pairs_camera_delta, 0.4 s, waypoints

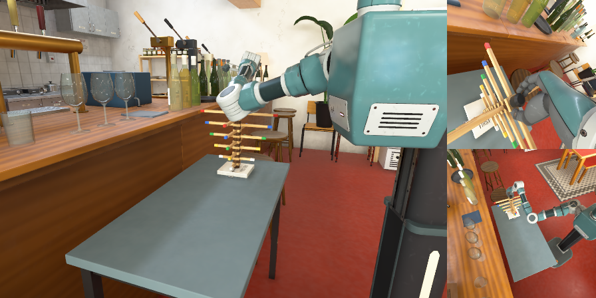R 69 -203 1278, 0 96 28, -28 -27 92, 35, tips 15 22 124, 24 71 125, 6 72 125, -10 41 64, -21 38 58. Base. Camera 1215, 1 -96 -28

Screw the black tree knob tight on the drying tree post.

position x=+1 y=-1 z=+1 rotation rx=+0.1 ry=-45.1 rz=-12.9 grip=-7 thumb thumb_x=+0 thumb_y=+5 thumb_z=+0 index index_x=+0 index_y=-5 index_z=+0 middle middle_x=+1 middle_y=-5 middle_z=+0 ring ring_x=+0 ring_y=+0 ring_z=+2 little little_x=+0 little_y=+1 little_z=+2 | base forward=+0 left=+0 turn_left=+0.0
